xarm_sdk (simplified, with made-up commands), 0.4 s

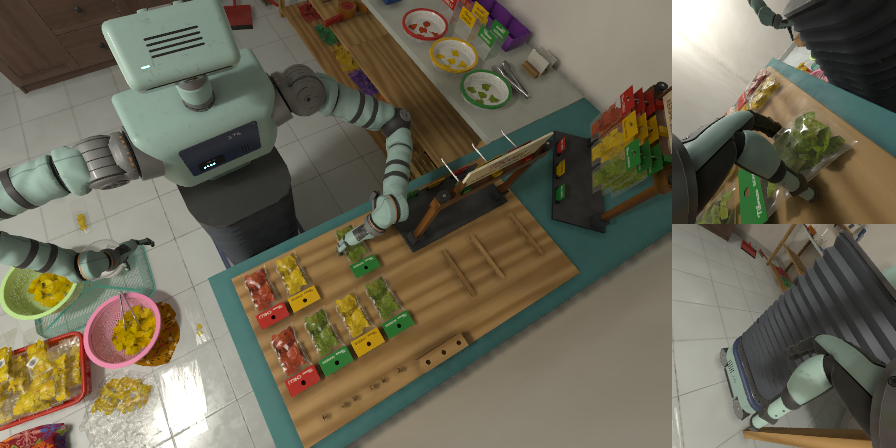R 63 -379 695, 1 0 -100, -50 87 -1, 81, tips 13 -10 103, 18 89 104, 3 90 105. L 405 213 807, 0 1 -100, 3 100 1, 77, tips 13 7 104, 18 -84 105, 3 -80 105. Base. Camera 663 -43 1749, -33 24 -91, 51 86 4
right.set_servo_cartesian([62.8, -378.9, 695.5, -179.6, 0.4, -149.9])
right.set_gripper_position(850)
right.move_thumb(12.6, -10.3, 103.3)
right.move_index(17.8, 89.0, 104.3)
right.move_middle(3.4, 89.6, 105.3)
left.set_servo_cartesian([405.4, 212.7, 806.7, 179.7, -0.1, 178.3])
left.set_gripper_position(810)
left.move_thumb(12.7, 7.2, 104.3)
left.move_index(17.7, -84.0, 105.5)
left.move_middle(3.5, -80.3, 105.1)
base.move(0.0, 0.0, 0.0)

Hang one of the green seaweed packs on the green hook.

right.set_servo_cartesian([62.9, -378.8, 695.5, -179.6, 0.4, -149.9])
left.set_servo_cartesian([398.9, 226.1, 857.0, 181.0, 6.1, 177.2])
left.set_gripper_position(649)
left.move_thumb(12.8, 0.1, 106.3)
left.move_index(17.6, -80.2, 106.4)
left.move_middle(3.4, -77.6, 105.2)
